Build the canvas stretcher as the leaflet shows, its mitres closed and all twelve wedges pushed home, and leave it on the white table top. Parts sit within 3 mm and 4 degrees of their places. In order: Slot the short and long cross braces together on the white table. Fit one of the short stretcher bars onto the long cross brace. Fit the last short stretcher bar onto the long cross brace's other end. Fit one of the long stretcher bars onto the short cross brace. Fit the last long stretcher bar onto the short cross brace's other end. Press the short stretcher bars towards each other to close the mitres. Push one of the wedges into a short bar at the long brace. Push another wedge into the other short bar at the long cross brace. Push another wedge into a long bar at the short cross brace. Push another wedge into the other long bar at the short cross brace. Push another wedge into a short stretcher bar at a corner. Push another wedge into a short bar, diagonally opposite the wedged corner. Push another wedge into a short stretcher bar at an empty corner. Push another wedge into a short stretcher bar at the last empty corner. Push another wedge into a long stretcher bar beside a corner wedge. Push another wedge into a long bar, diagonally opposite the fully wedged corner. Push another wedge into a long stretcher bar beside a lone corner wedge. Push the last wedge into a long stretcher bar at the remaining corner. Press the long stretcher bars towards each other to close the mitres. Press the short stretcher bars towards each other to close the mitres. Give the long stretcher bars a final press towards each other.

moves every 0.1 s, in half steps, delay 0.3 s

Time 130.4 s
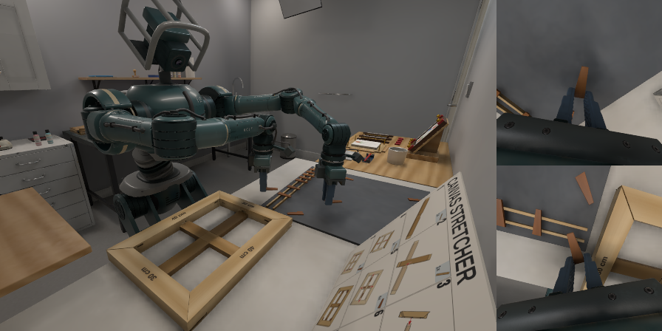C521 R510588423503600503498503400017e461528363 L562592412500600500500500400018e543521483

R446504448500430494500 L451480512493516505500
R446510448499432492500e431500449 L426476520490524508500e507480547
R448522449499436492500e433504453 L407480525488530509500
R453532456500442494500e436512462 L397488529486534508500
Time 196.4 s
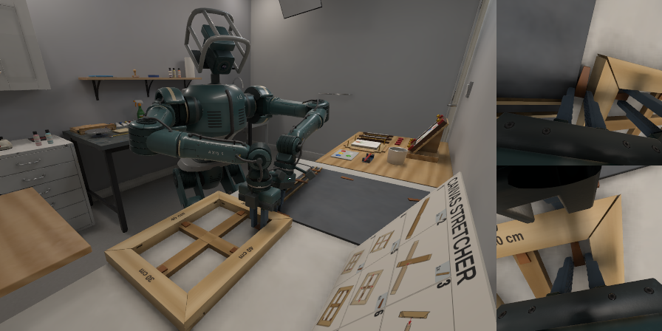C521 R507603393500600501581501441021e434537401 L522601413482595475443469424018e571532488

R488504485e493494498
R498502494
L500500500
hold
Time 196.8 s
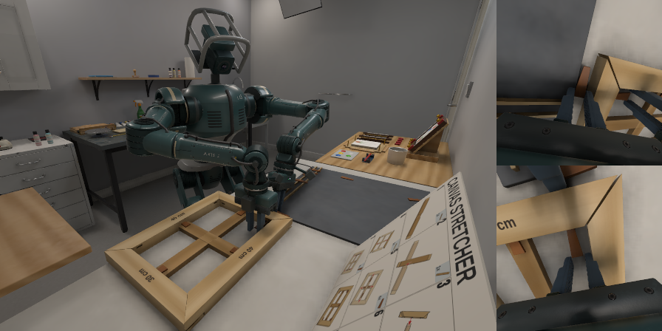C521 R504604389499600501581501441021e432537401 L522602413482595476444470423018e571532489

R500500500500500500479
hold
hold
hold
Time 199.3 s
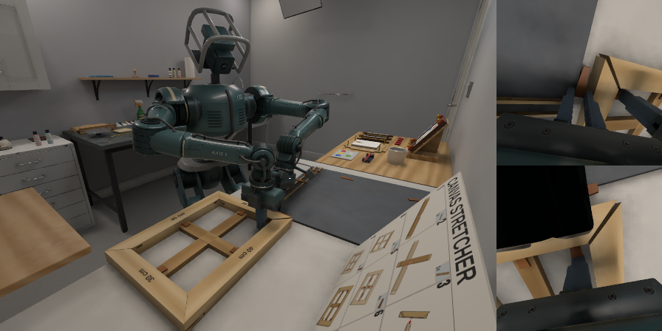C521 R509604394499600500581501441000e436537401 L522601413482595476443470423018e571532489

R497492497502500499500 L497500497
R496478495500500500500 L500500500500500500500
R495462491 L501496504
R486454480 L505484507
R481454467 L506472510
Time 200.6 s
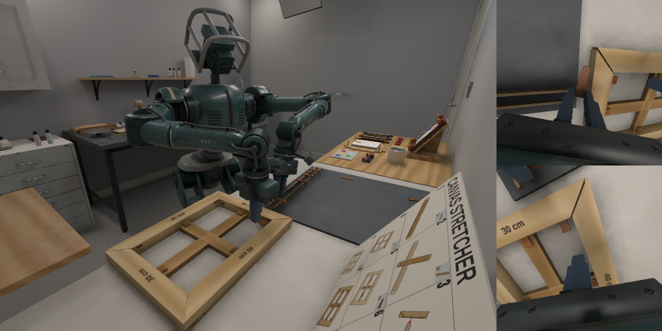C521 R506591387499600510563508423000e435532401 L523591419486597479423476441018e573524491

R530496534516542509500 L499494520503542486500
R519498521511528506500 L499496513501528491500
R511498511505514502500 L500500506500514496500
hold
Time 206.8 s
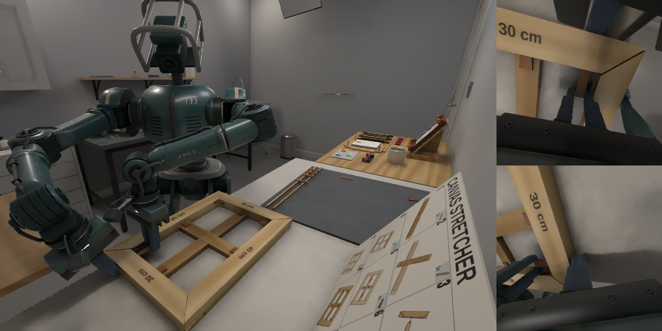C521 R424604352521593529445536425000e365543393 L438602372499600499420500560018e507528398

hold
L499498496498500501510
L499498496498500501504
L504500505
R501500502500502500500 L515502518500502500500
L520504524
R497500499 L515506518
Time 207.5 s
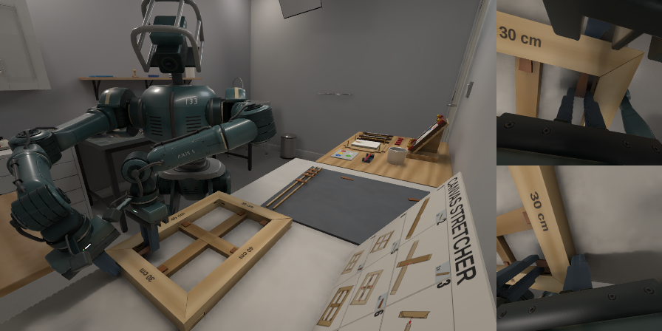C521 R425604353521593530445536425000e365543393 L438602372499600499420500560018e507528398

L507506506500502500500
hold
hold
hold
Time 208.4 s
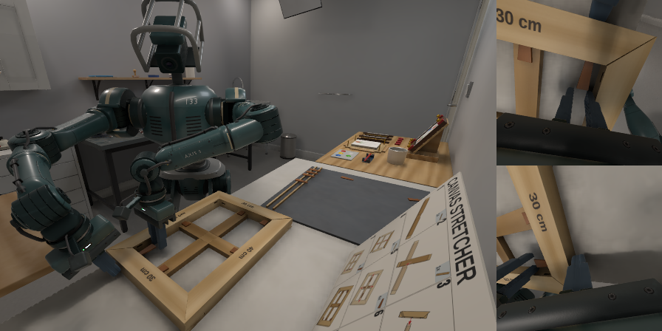C521 R425604353521593530444536425000e365543393 L441603376499600499421500561011e510528399

hold
L497500499
R503500501 L496498495
R503500503 L492498490
R504500505502500499500 L491498488499500503500
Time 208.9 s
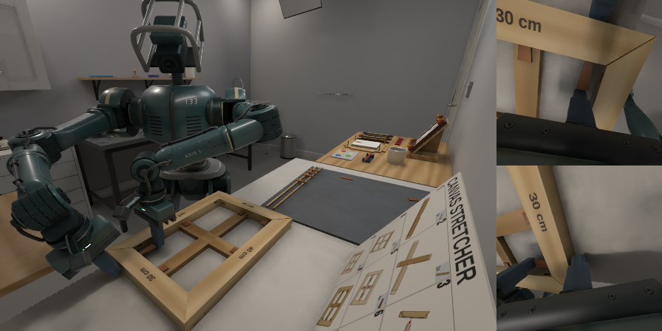C521 R425604353521593530444536425000e365543393 L441603376499600499421500561000e510528399

R504500505 L491500486
L488498485
L485498484
L485498484
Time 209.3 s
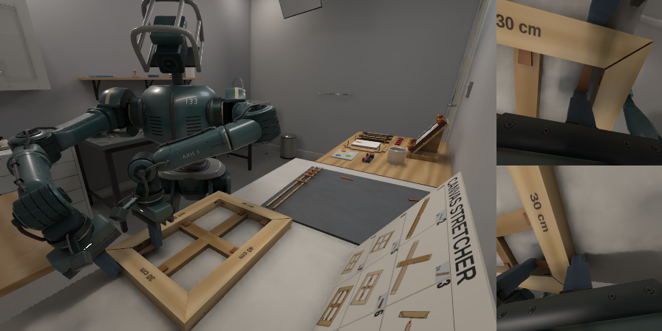C521 R425604353521593530444537426000e365543393 L440603374499600499421500561000e509528398

L487500483
L487500483
R507500506 L488498485
R507500508503498497500 L489498487496500501500
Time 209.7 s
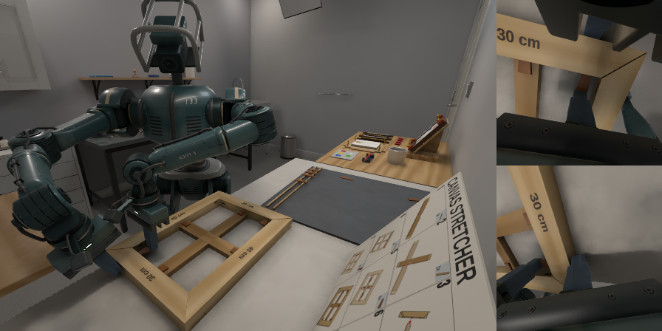C521 R425604353521593530444536426000e365543393 L437603371499600499421500561000e506529398

R511500511 L491498488
hold
hold
R510500509 L495498493
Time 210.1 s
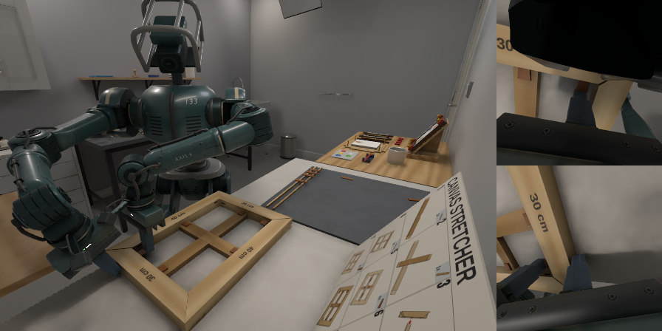C521 R425604353521593530444536426000e365543393 L436603370499600499421500561000e504529398

R507500508502498499500e502494499 L496498495497498503500
R505500507 L500496500498498501500
R501500504500498500500 L504494505500498500500
R500500500 L505480507
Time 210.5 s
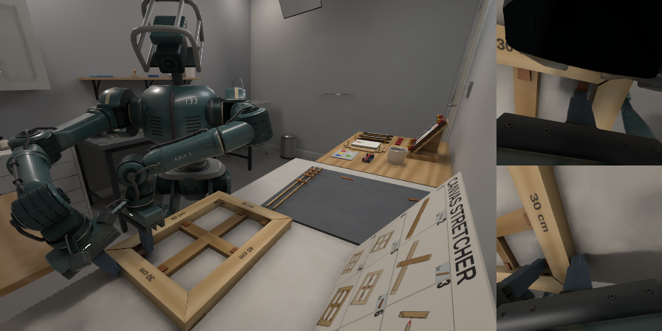C521 R425604353521593529444536425000e365543393 L436603370499600499420500561000e505529398

R496494495 L505464507e510472503
R493478492 L515450499500496500500
R493464492 L531444490500492500530
R501452497499504503500 L557448480500484500500
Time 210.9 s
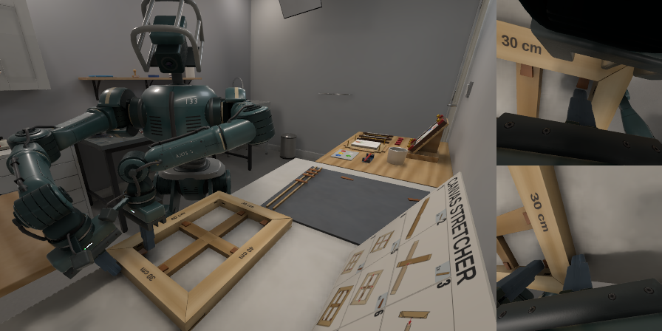C521 R425603353520593530445536425000e365542393 L437599372499600499420500560000e506527398

R514450503500506504530 L580460474500478500500
R526458512498510507500 L596476470502474499500
R539472517497516510500 L602490465502472499500e568492526
R554484524494524513500 L606498464500470500500e564494527
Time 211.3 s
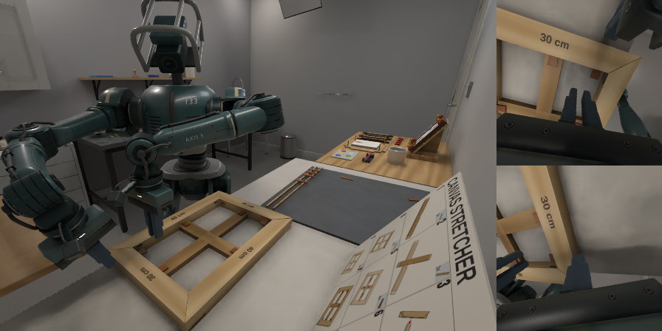C521 R425594352520594529443535426001e365538393 L448588368499600499414500551019e515521401

R566488528493530515500e530476495 L606498464500470500500
R572490532491532516500e538474494 L607502466500470500500
R569492529491530516500 L604504464500470500500
R549496522495520510500 L600506466500472500500
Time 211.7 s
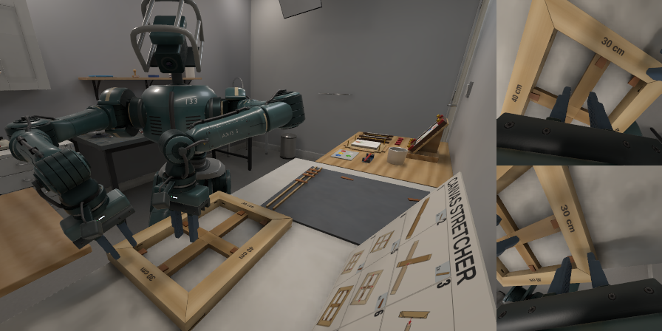C521 R435590357515596522429526435030e369534392 L469587361499600499405499532030e529520406

R526496512498512505500 L593506469502474499500
R508498503 L572508477501480497500
R503500501 L547508484499488498500
L522504491
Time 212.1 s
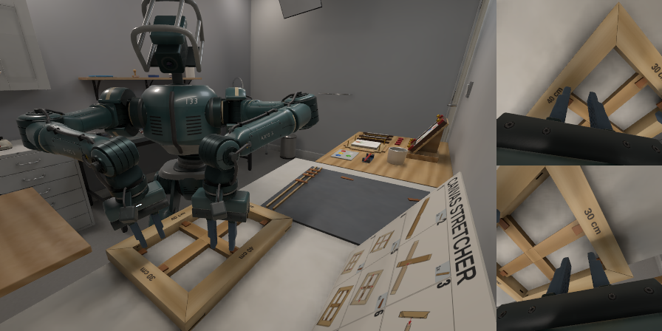C521 R446589361510598516418517446030e376531391 L490588354499600500401499513030e538522412

L507502497500498500500
hold
hold
hold
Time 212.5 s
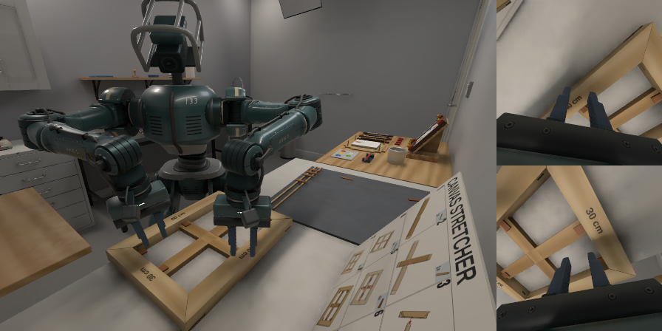C521 R446589361510598515417517446030e376530391 L497589351499600500400499507030e540523413

B499501501
B497503507
B492506517
B486511531
B480515543
B475519555
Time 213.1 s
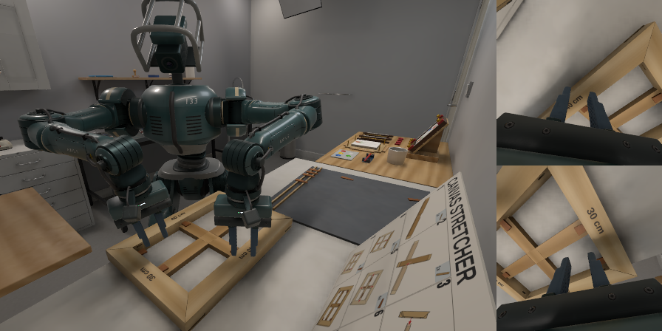C521 R448589362510598516418517445030e379531391 L499589353500600500400500506030e542523416

B471522563
B467525571
B464526576
B463527580
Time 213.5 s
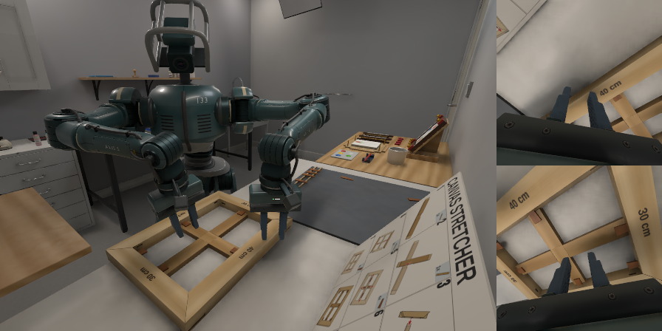C521 R470589374508598517426517435030e400531394 L522589372500600500400500492030e558523443

B463527580
B463526579
B465525575
B468523570
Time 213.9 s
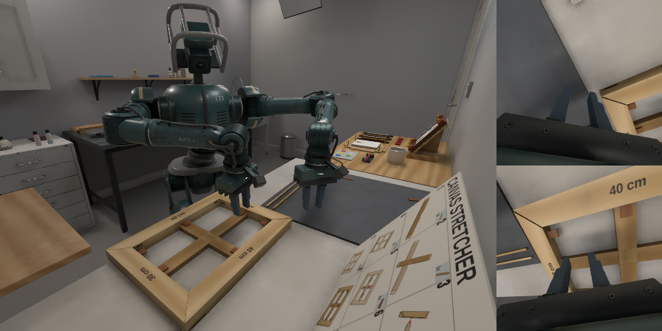C521 R503589400504598518442517420030e431531405 L554589410500600500404499470030e574523488

B472521562
B476518552
B481514541
B487510529
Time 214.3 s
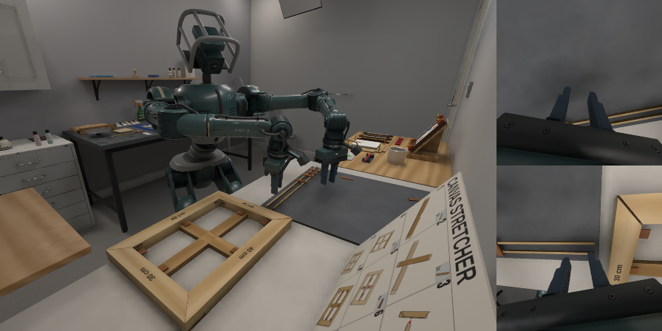C521 R528589432500598518460517410030e456531420 L576589451500600499413499451030e578523530

B493506516
hold
hold
hold
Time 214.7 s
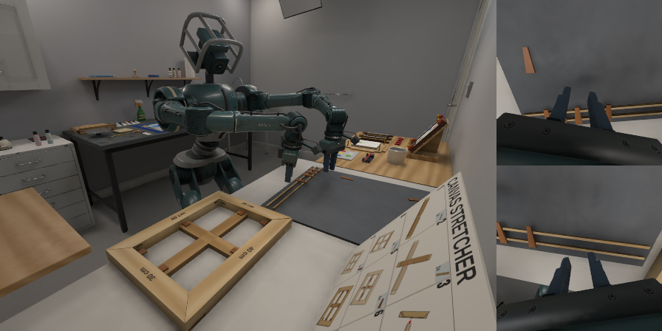C521 R538589450498598518470517406030e466530428 L584589475500600499419499442030e578523550

hold
hold
R507502512498504501500 L514500508500496500500
R515502528494510502500 L528500517500492500500
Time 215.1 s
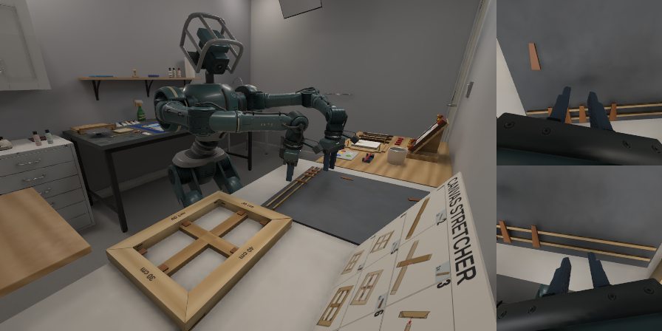C521 R539589450498598518471517406030e466531428 L584589475500600499419499441030e578523549

R527504554488520502500 L552502529500484500500
R536506572484528502500 L568506538500480500500
R542512582482530503500 L577514544500478500500
R541518580484530502500 L570524542500478500500
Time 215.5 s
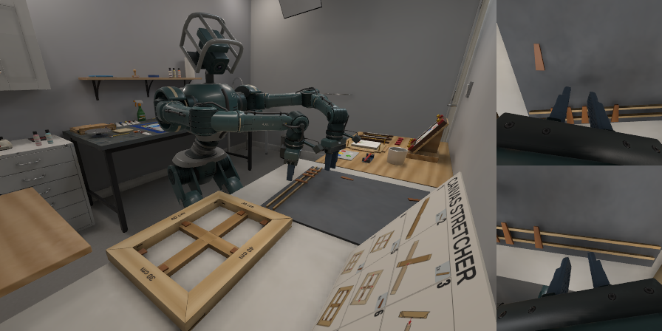C521 R541589454498599516466514407030e470530431 L588589477500600499421499438030e579524552

R535528568487526501500e547500557 L552534529500484500500e501512515
R523536549491518499500 L531540518502490499500e501514502
R514532525494510500500 L514536508e499512498
R505524509 L504526500
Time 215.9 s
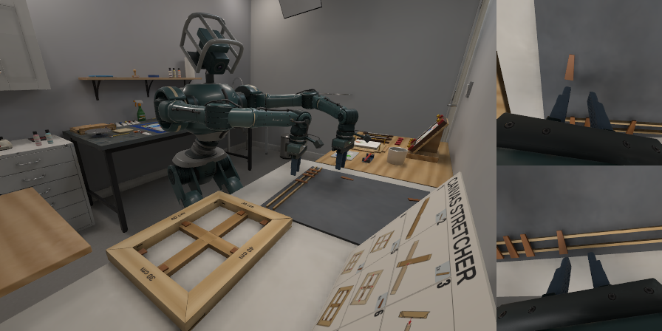C521 R549592470498600504447502415030e481530444 L602593486500600499432499427030e579527557

R501514502 L500514500
hold
hold
hold
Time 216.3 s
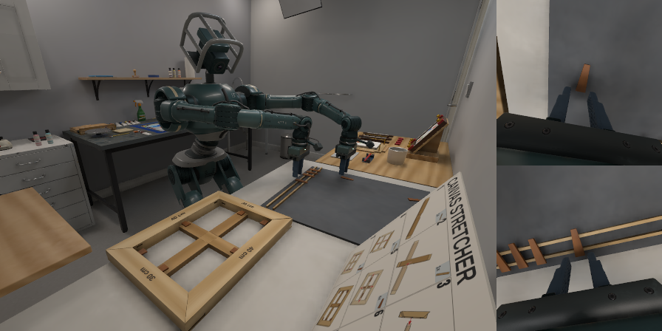C521 R552598475498600500441499419030e484531448 L605599487500600500434500425030e579529556

hold
hold
R499500498 L499498498
hold
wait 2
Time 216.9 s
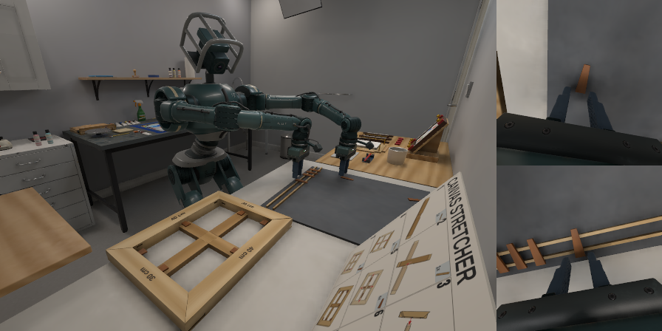C521 R551598475498600500442499419030e483531447 L605599487500600500434500425030e579529556

R501506497499502498500 L499508498497500499500
R501514497 L499514498497498499500
R501520497 L500520500
R502520499 L502522499
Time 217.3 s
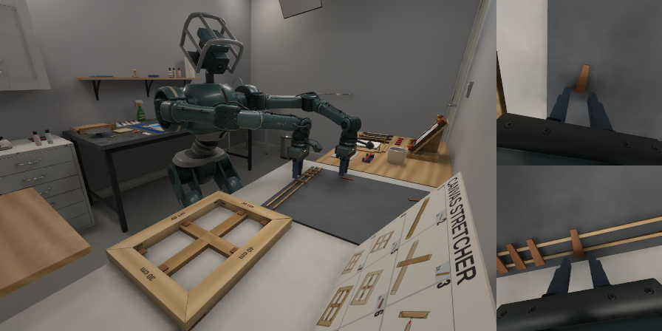C521 R552599475499600500441499419030e483532447 L605600487500600499434500425030e579529556

R500514500 L500518500
R500508500 L500508500
L500504500
hold
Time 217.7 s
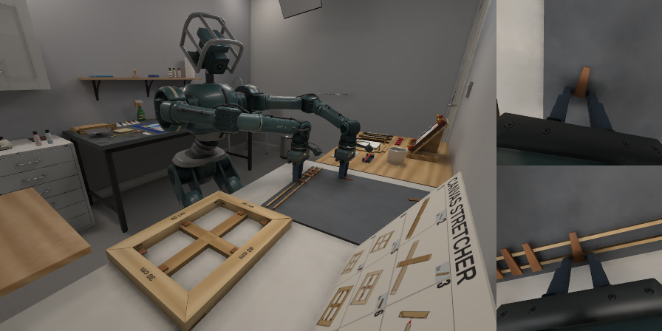C521 R552602475499600500441499419030e483534447 L605603487500600499435499424030e579531556

R500504500500500500470 L500504500500500500470
hold
hold
hold
hold
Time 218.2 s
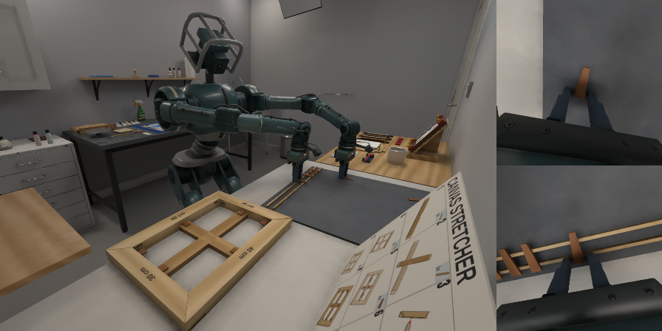C521 R551602474499600499441499419021e483534447 L605603486500600499435499424026e579531556

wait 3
R500492500 L501494502
R499478498 L500480500
R491456493500496500500 L497456497
R477444485500488500500 L487440494
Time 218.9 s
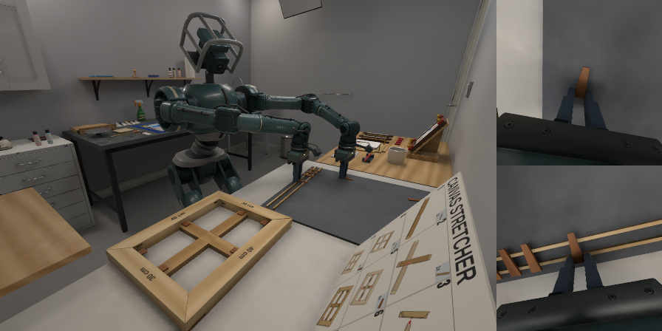C521 R552602475499600499441499419017e483534447 L605603487500600499435499424018e579531556

R457444465502474499500 L465440488499498503500e500470504
R436456450502464499500 L442448477497498503500e498468501
R420472436503456497500e420478419 L421462466495498504500
R412486433503450497500e411484423 L405476459495500504500
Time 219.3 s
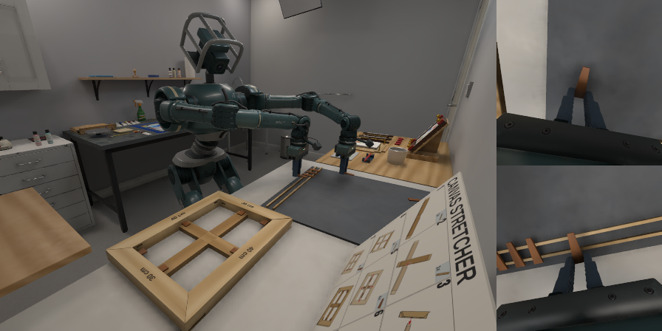C521 R549593472500600500446499416017e479528441 L603594486501600499435499424018e580526557

R409496430501448497500 L397490456494498507500
R406500429502448499500 L396498456494498507500
R406498429501448497500 L394500457493498505500
R406500429501446497500 L394500457493498505500
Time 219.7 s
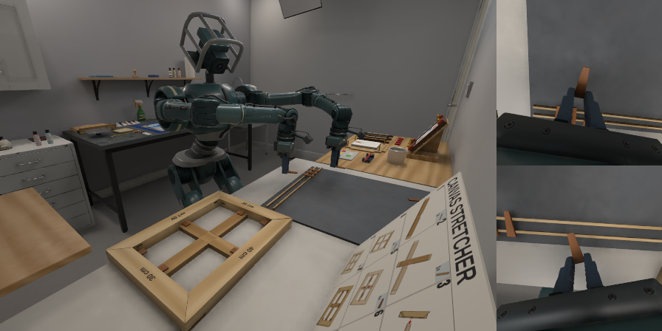C521 R532588459502600502476502403017e461525425 L586587479498600495435495424018e579522555

R406502429499446496500e392502464 L393500455493498505500e489492461
R408502428499448498500e387498473 L396500456494498507500
R408500428499448496500e386500482 L396500456493498505500
R408500428500448496500e389504491 L396500456493498505500
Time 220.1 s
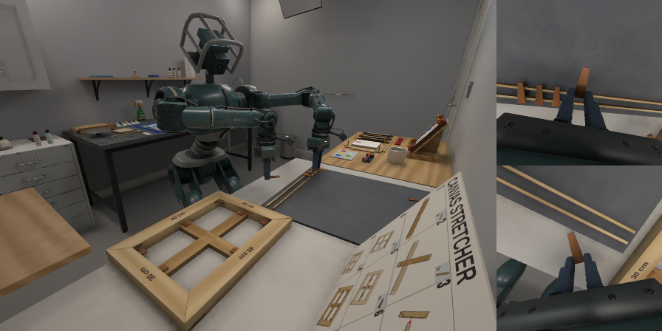C521 R513588445503600504514504401017e438526415 L564587470494599490437489423018e577522548

R408502428500448496500 L396500456493498505500
R407506431499448496500 L394500457494500507500
R412514433499448496500 L394500457494500507500
R418526437499452496500 L393500455493498505500e462498435
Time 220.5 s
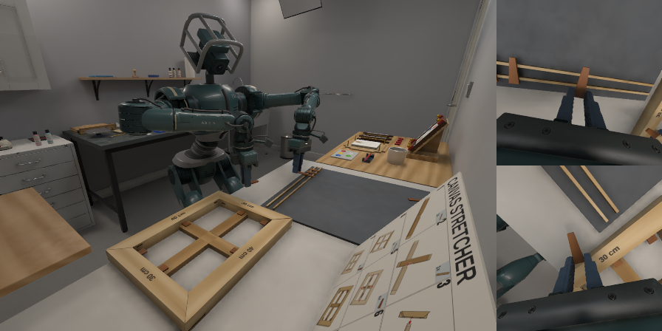C521 R491588428505600507553503415017e414527412 L539587460491599486439483423018e573522536

R436542451499464496500 L395500455493498505500e459496437
R457550467499476498500 L397500456493498505500e455500438
R478548483500486500500 L398506458493498505500e451508439
R495538493 L399514459493498505500e447512441
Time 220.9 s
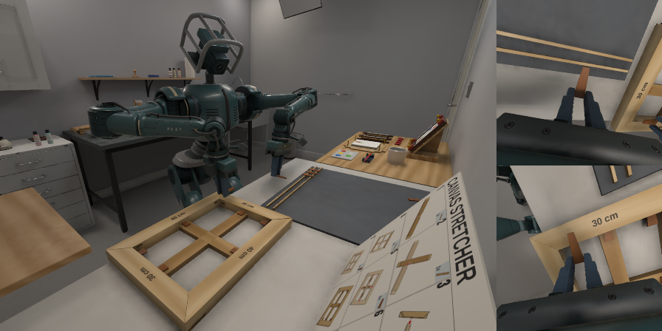C521 R475592416505600508576501435017e397530415 L520587452488598482440478423018e566522523

R500524500 L411526463493498505500e450518448
R502510499 L429538471495498504500e456526457
R500504500 L455550483497500503500e470526473
L477552490e484530485
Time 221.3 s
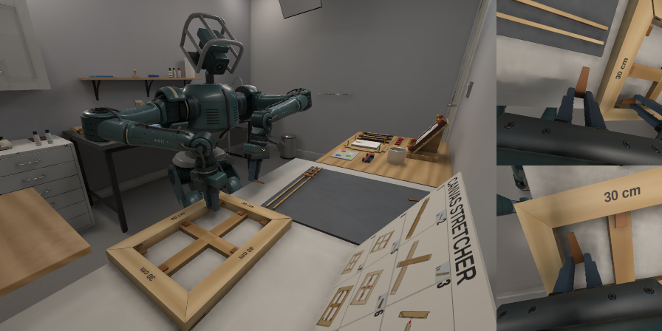C521 R472601413505599509581501442017e395533416 L497590442484596477442472423018e555524510

L492542497498500501500e493526494
L499528498e497516497
L500514500
hold
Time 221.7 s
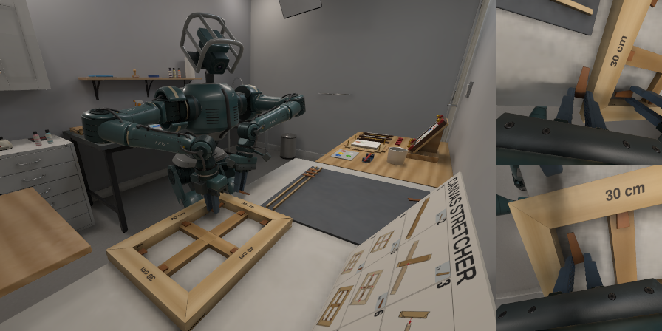C521 R472602413505599509581501442017e395532416 L490599440483596476443470423018e550530506

hold
hold
R500502504496504501500 L498502501
R497502510491508505500 L496504500
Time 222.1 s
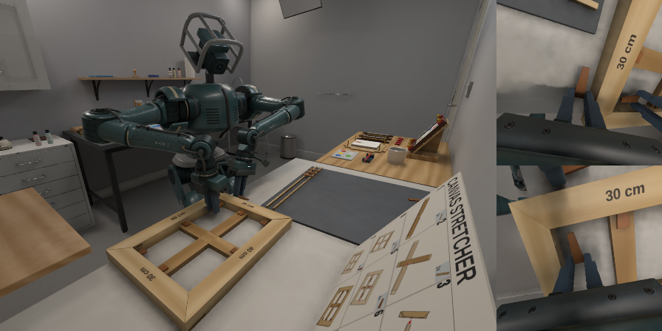C521 R472602413505599509581501442017e395533416 L490601440483595475443470423018e550531506

R495504515490508508500 L495506498501502502500
R496504517491508510500 L495508498
R498504511494506507500
R503502507 L497502499
R502500506
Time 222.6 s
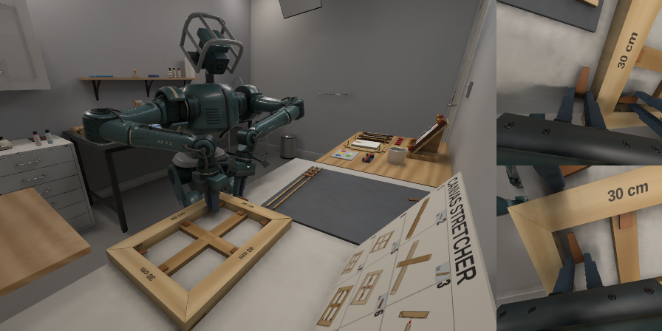C521 R471603415501600503578501438017e397532415 L489602439482595476443470424018e550532505

R502500506
hold
R503502503
hold
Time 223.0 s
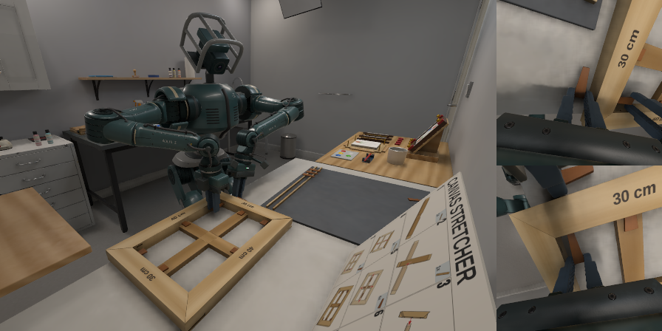C521 R471603417499600501577501436017e398533415 L489603439482595476443470424018e549532505

R503504501
R501502504 L499500498
R504500505 L497500497
R504498505 L494498496500502500500
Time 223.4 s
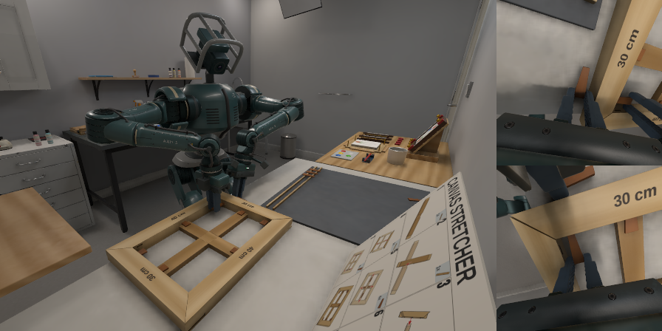C521 R472603418499600501577501436017e398533415 L489603439482595476443470424018e549532505

R504498505 L493498494
hold
R503500503502500499500
hold
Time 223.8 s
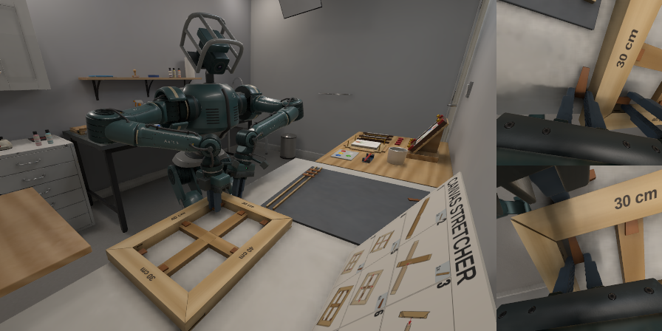C521 R472603418499600501577501436017e399533415 L488603439482596476442470424018e548532505

hold
R501500504502500499510
R501500504502500499504
R497500499500500500500
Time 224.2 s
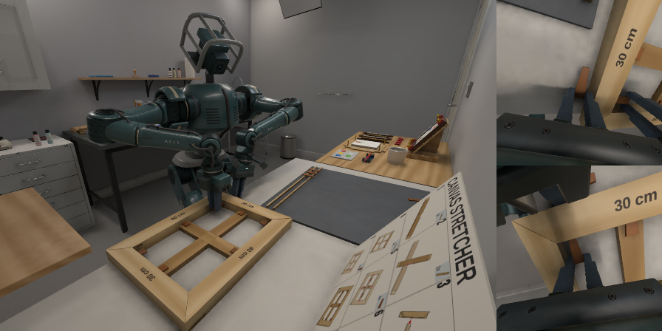C521 R472603418499600501577502436017e399533415 L488603438482596477442471424018e548532505

R488502485498494501500 L500500500
R480504471498490501500 L501502502
R482506475498492501500
R491504486
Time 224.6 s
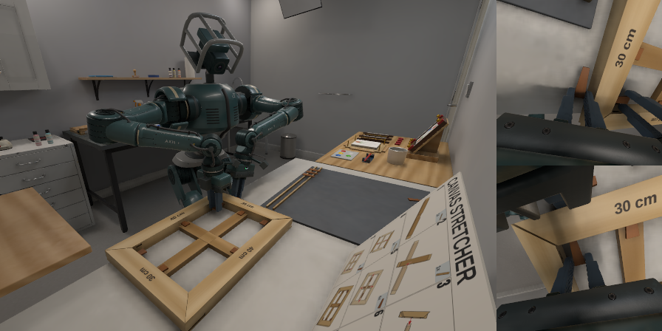C521 R472603418499600501577502437021e399533415 L488603438482595476442470424018e548532505

hold
hold
R500500500500500500478 L502500499
hold
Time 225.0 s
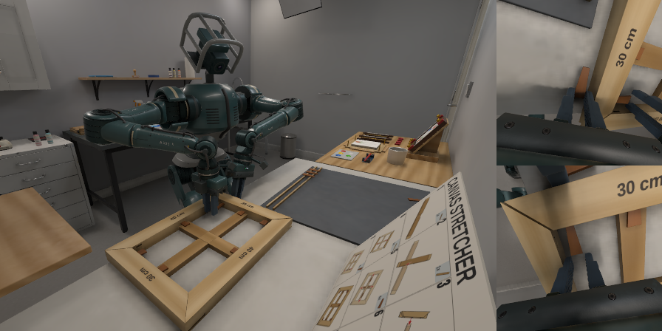C521 R469604414499600501580501440021e396533415 L488603438482595476442470424018e548532505

hold
hold
hold
R503500503
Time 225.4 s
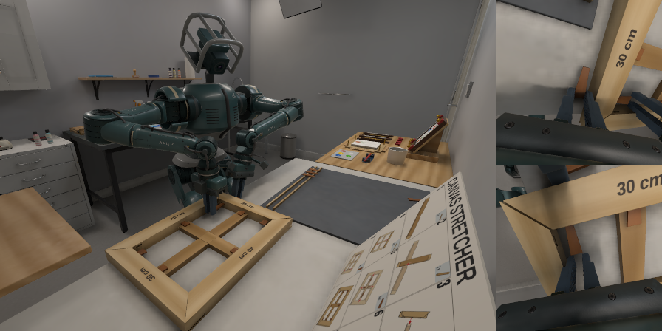C521 R469604414499600501580501440004e396533415 L488603438482595476442470424018e549532505

R507500508 L497498499
R509500512502500499500 L497498497
R509500514 L497498497498500501500
R510500515 L496498495
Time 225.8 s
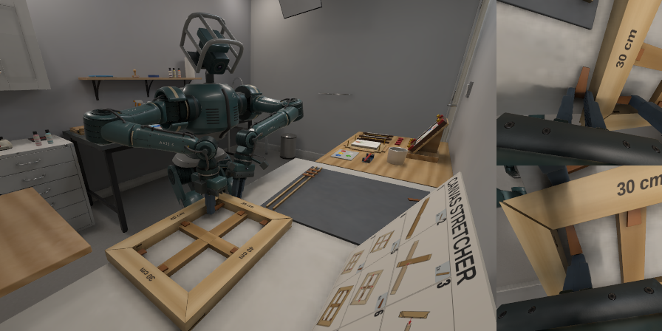C521 R470604415499600501580501440000e397533415 L488603438482595476442470424018e548532505

R513500518e511492496
R513500518
R513500518
R512500519
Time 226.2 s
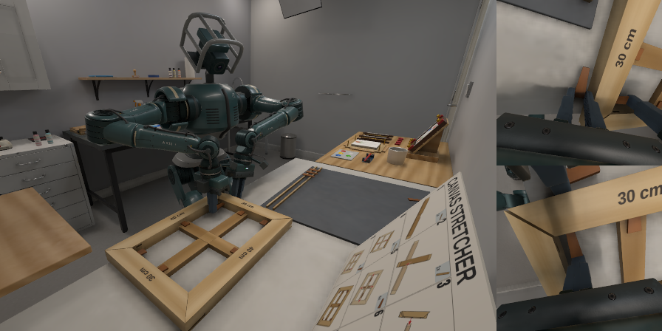C521 R471604417499600501580502440000e399533415 L488603438482595476442470424018e548532505

R512500519
R511500517503498497500 L494496496497500503500
R509500514 L491496493
hold
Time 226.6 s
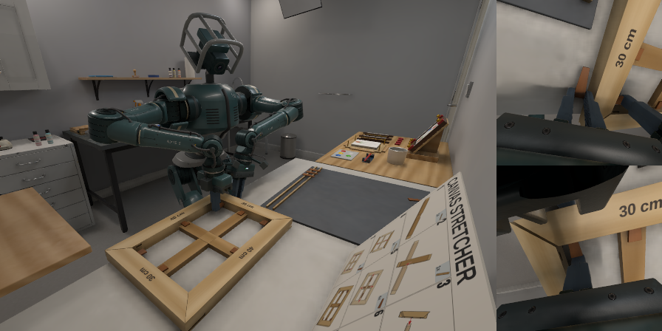C521 R473604420499600501580502440000e401532414 L488603438482595476442470424018e548532505

hold
R505500509 L491496493
R504500505502500499500 L493498494497502503500
R500498500 L496498495498502501500
